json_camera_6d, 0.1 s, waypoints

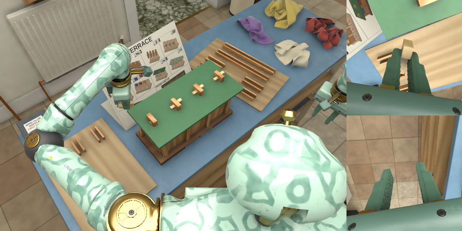R 489 4 887, -1 54 84, -75 -56 35, 34. L -158 -40 908, 0 55 84, 8 83 -55, 11. Base. Camera 1005, 0 -55 -83
{"right": {"position": [0.489, 0.004, 0.887], "rotation": [-0.661, 0.627, -0.413, -0.751, -0.557, 0.355], "gripper": 0.034}, "left": {"position": [-0.158, -0.040, 0.908], "rotation": [0.997, -0.065, 0.047, 0.080, 0.834, -0.546], "gripper": 0.011}, "base": [0.000, 0.000, 0.000]}

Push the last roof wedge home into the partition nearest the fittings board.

{"right": {"position": [0.489, 0.003, 0.887], "rotation": [-0.657, 0.631, -0.412, -0.754, -0.558, 0.348], "gripper": 0.034}, "left": {"position": [-0.107, -0.040, 0.923], "rotation": [0.950, -0.259, 0.174, 0.312, 0.794, -0.522], "gripper": 0.000}, "base": [0.000, 0.000, 0.000]}
